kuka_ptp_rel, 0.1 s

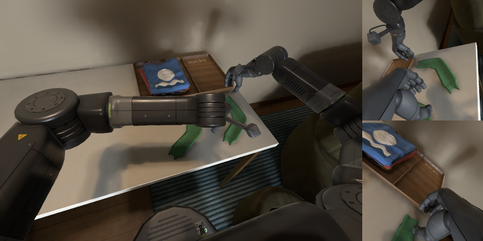R joints 51 64 -43 91 64 -60 18, 552 -385 865, -1 1 -100, 100 6 -1, 37, tips 15 21 125, 21 73 125, 4 73 125, -13 74 122, -28 76 110. L joints 87 -10 -93 93 46 -68 63, 367 -225 886, 5 -7 -100, -67 74 -9, 37, tips 15 -21 124, 21 -73 125, 4 -73 125, -12 -73 122, -27 -77 110. Torso joints 242. Base. Head -17 49. Camera 110 13 1325, 56 -22 -80, -30 -95 5

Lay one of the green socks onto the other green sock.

R: PTP_REL {A1 -0.07, A2 -0.55, A3 -0.38, A4 -0.75, A5 -0.73, A6 -0.07, A7 0.33}
R: GRIP(36.5)
R: SET_middle({middle_x 0.0, middle_y -1.0, middle_z 0.1})
L: PTP_REL {A1 -1.34, A2 -1.56, A3 -0.25, A4 -1.83, A5 -1.18, A6 0.72, A7 -0.61}
L: GRIP(31.7)
L: SET_thumb({thumb_x -0.9, thumb_y 5.4, thumb_z 1.0})
L: SET_index({index_x 0.0, index_y -2.6, index_z 0.0})
